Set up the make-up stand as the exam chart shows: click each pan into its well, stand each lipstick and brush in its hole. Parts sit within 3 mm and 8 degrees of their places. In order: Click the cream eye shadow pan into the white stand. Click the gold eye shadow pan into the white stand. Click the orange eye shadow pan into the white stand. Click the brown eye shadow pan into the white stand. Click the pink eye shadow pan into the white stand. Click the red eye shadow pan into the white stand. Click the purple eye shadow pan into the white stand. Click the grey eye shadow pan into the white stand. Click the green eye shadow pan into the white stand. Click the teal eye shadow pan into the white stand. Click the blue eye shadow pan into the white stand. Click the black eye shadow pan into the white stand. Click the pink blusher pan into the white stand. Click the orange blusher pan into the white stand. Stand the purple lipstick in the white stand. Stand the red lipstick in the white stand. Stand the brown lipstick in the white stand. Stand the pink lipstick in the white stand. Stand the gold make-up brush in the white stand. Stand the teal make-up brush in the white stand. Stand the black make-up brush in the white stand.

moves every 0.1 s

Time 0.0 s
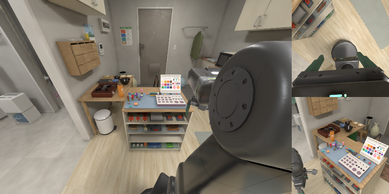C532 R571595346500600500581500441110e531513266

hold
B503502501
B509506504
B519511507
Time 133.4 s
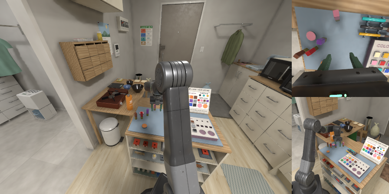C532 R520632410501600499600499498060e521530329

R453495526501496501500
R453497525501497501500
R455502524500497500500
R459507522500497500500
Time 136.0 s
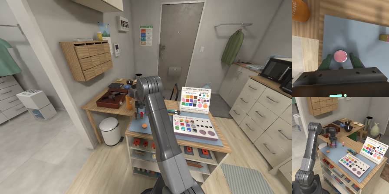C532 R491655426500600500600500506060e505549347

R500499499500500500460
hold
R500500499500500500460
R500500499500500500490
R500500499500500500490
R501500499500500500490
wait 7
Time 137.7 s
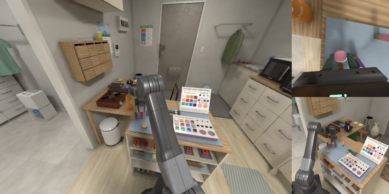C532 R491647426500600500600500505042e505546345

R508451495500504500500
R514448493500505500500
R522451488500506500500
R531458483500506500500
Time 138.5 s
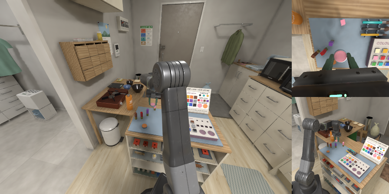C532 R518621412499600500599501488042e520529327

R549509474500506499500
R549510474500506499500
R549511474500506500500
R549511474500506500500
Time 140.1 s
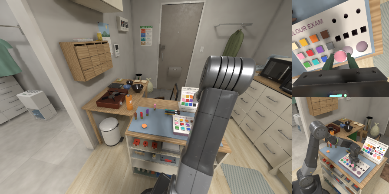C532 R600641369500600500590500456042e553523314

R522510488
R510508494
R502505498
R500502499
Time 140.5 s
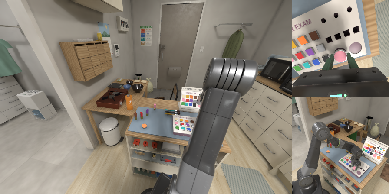C532 R605644367500600500589500455042e557525315

hold
hold
R499502500501500500500
R499506500
R499508499
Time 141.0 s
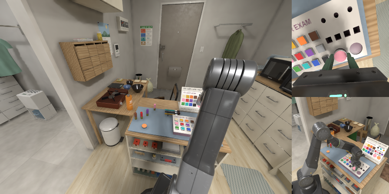C532 R605646367500600500589500455042e558525316

R500508499
R500508500
R500508500
R499509499
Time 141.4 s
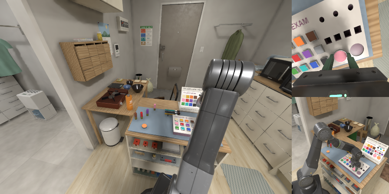C532 R605648367500600500589500455042e559526318

R499511499
R500511499
hold
hold
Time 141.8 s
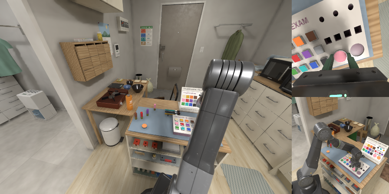C532 R605649367500600501589500455042e559526318

hold
R499503499
R499497499
R499496499
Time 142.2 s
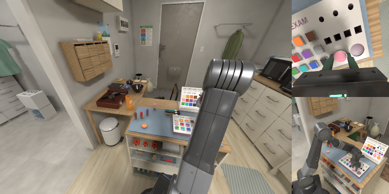C532 R604649367500600500589500455042e558526317

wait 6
R500497499
hold
hold
R499497499500500500510
R499497499500500500507
hold
hold
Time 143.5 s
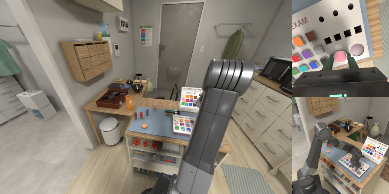C532 R604649367500600500589500455048e558526317

hold
hold
hold
hold
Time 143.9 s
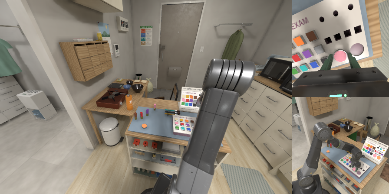C532 R604648367500600500589500455049e558526317

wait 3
R499494499
R497489500
R486487502
R473489504
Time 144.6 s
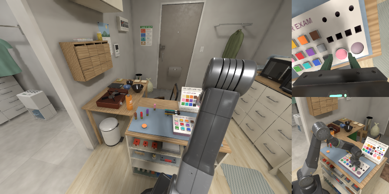C532 R602645367500600500589500455049e556525315

R460492506
R451495508500500500511
R447497509
R446498509
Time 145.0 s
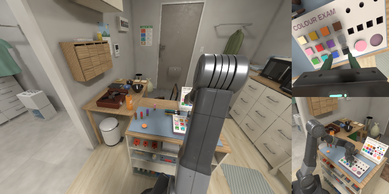C532 R583642371501600500589500455049e546522312

R446499509
R447500510
R447500509
R446500509
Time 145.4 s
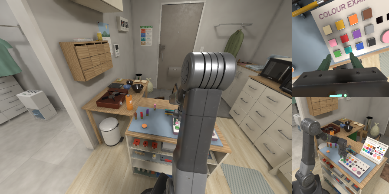C532 R563642375501600500589499455060e537520312

R446500509
R447501509
R447501510
R446500510
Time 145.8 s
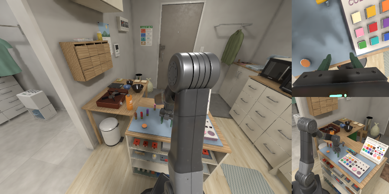C532 R537643380501600500589499455060e529521312

R446501510
R447501509
R447503510
R449505509
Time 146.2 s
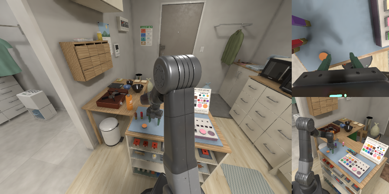C532 R514643384501600500589499455060e519523315

R455508508
R465510506
R479511504
R492510502
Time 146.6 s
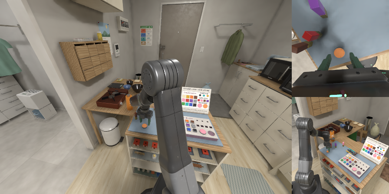C532 R499648387501600500589499455060e512526320

R499506500
hold
hold
hold
R500500499
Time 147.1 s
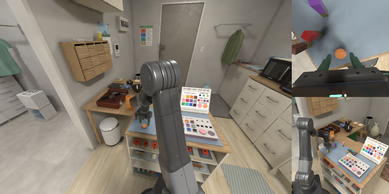C532 R498649387500600500589500455060e511527321

R500502499
R500507498
R500510498
R500511499
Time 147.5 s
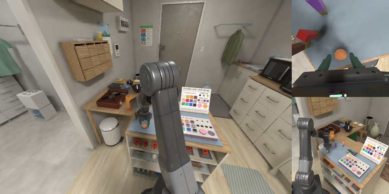C532 R498653387500600500589500455060e510528322

R500509500
R500505500
R501502500
R501501499
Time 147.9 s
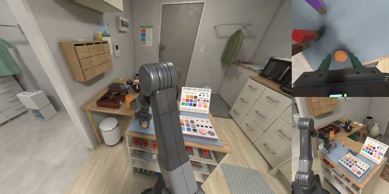C532 R498655387500600500589500455060e510529324

hold
R500499499
R500499499500500500460
R500499499500500500460
R501500500500500500460
hold
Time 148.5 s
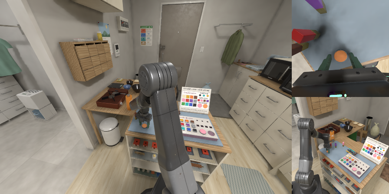C532 R498655387500600500589500455047e510529324

R500499499500500500460
R500499499500500500490
R500499499500500500490
R501500500500500501490
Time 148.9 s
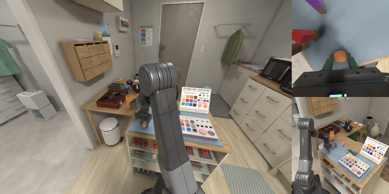C532 R498655387500600500589500455042e509529324

hold
hold
R500499499
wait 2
R501493499
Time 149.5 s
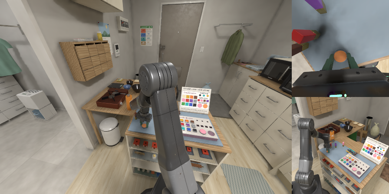C532 R498655387500600500589500455042e510529324

R503487499
R513480497500501500500
R525476495500503500500
R539478492500505500500
